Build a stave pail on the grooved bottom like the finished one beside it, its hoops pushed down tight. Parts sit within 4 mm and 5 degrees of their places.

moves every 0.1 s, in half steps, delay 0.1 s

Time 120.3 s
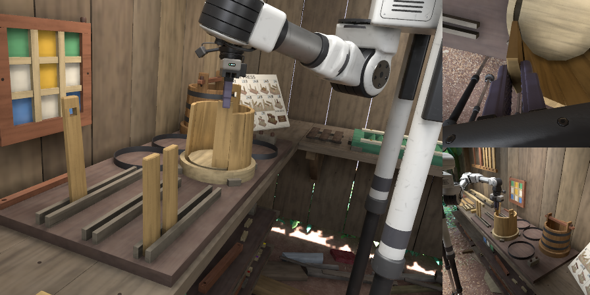C516 R501546500500600494494506600012e496489413

R502510500
R500510500
R500510500
R500510500
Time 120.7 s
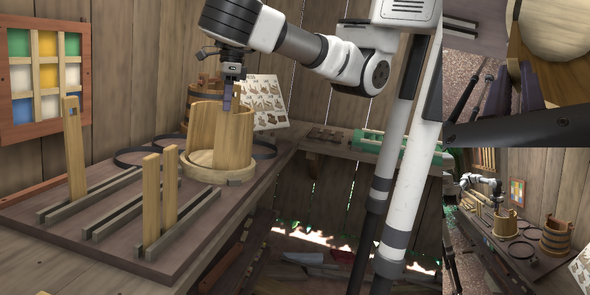C516 R501548500500600494494506600012e496490413

R500510500
R500510500
R502510500
R502510500
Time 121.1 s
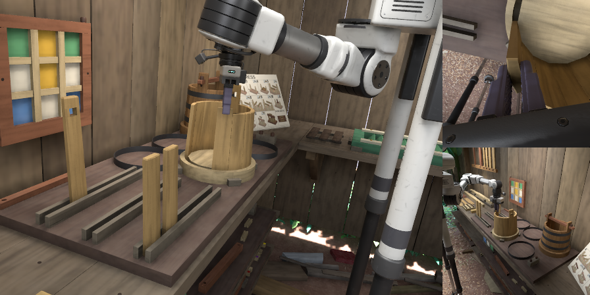C516 R501550500500600494494506600012e495491413

R500510500
R500510500
R500510500
R500510500
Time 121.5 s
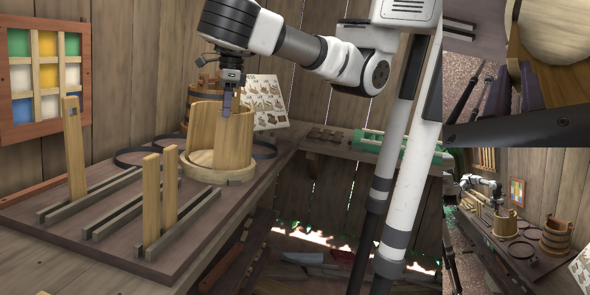C516 R502553500500600494494506600012e495492413

hold
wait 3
R500500500500500500521
hold
hold
